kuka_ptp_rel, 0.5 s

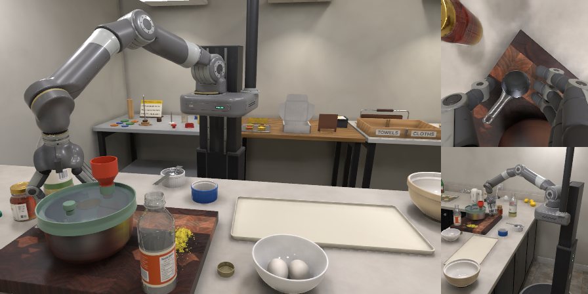R joints 18 65 18 61 -47 73 -151, 734 -139 75, -10 -10 -99, -71 71 0, 74, tips 0 -50 176, 30 47 178, 0 47 178, -30 48 178. Torso joints 931. Base. Camera 1283 506 445, -90 -33 -28, -35 94 0

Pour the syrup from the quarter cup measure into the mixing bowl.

PTP_REL {A1 -0.12, A2 0.97, A3 -0.11, A4 -0.51, A5 0.02, A6 -0.56, A7 0.26}
GRIP(74.5)
